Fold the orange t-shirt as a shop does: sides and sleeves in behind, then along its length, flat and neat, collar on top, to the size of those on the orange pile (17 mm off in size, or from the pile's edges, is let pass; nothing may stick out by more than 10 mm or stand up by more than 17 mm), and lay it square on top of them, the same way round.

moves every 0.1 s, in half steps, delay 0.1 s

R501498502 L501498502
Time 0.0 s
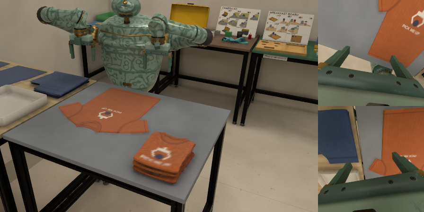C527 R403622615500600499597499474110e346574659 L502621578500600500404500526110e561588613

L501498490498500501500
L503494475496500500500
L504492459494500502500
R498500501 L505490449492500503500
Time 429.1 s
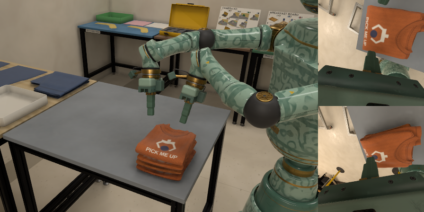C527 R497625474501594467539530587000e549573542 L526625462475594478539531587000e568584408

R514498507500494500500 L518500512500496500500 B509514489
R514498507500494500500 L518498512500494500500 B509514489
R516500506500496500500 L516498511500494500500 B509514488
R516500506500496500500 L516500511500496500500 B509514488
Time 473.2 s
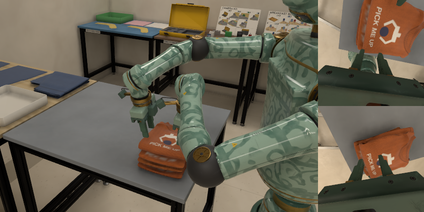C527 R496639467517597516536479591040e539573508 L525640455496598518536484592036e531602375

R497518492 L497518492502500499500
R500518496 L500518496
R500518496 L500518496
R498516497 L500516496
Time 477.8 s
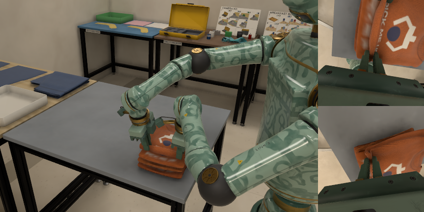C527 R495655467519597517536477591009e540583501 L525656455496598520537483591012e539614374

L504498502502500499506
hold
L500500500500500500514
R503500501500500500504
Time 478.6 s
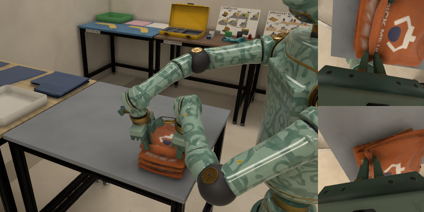C527 R495655467519597517536477591012e540583502 L525656456496598520537483591014e539615374

hold
hold
hold
R502500499501502502500 L501498502499500498497
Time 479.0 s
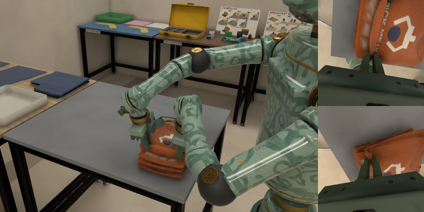C527 R495655467519597517536477591010e540583502 L525656456496598520537482591010e539615374

L502498503
R500500500
hold
hold
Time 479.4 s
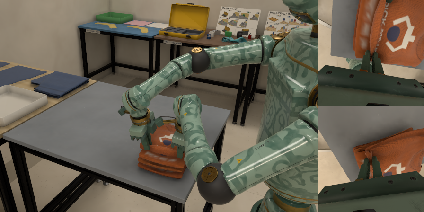C527 R495655467518597517537477590010e540583502 L525656456497598520537483591008e538614375

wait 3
R500496500498500501500 L501498502
R502494499 L501494502
R502492499 L502492499
R501492497 L501494497
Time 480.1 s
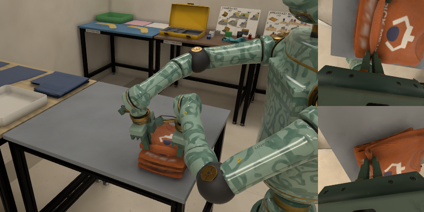C527 R495655467518597516537478590010e539582502 L525655456497598520537483591007e538614375

R500494496 L500496496
R498498494 L498496494
R500498493 L499496491
R499498491 L498498489
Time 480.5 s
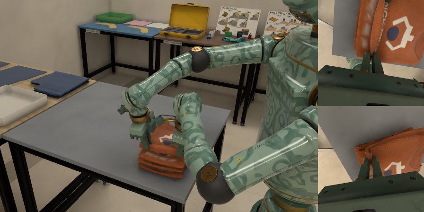C527 R495654466518597516537478590010e539582501 L525654455497598520537483591007e538613374

R499498491 L498500489
R499500491 L499500491
R499500491 L499500491
R499500491 L499500491
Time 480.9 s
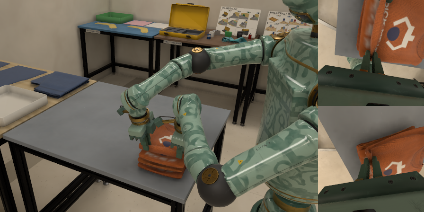C527 R495654464518597516537478590010e539582499 L524654453497598520537483591007e538613372

R498500494 L500500493
R498500494 L498500494
R500500496
R501502497 L501502497
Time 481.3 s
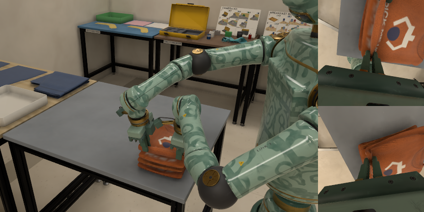C527 R494654463518597516537478590010e540583497 L524654452497598520537483591007e538613370

hold
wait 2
R500498500
R499498498501498502500
R498498497 L501500497501500502500
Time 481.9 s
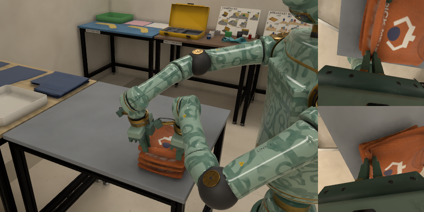C527 R494654462518597517536478590010e540583497 L524654451497598520537483591007e538613370

R500500496 L500502496
R500502496 L500502496
R499504498 L500502496
R499504498 L499504498
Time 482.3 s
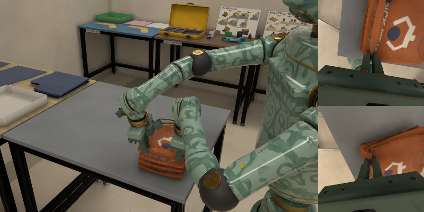C527 R494655462517597517536478591010e540583495 L524655451496598520537482591007e539614369

R501502497 L500504500
hold
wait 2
R500500500
R502502499499500498506 L500500496500498500508e503506501
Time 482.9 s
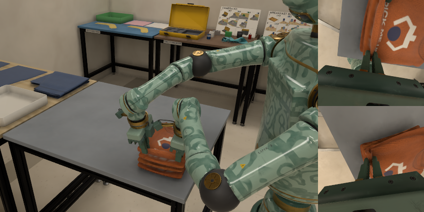C527 R494655461517597517536478591010e540584495 L523656451496598520537482591007e539614369

R500502496499502498500 L497502492
R498502494500502500506 L498502489499500498507
R498502494 L499502491
R498500494500500500508 L498500494500500500507
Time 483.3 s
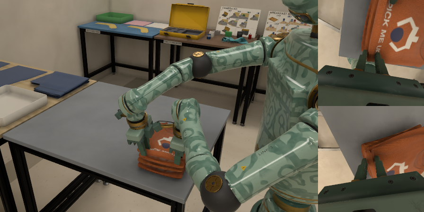C527 R493656460518597517537478590022e540584493 L523656449497598520536482592022e539615368

R499500491 L497500492
R497500492500500500507 L497500492500500500507
R498500494 L498500494
R500500496 L500500496
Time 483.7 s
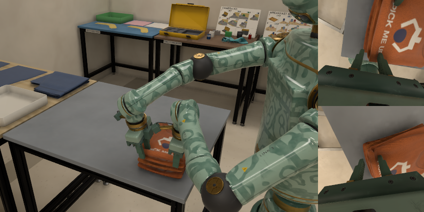C527 R493656459518597517537478590037e540585490 L522656448497598520536482592036e540615367

L501500497
hold
hold
R500496500 L500496500498500501500
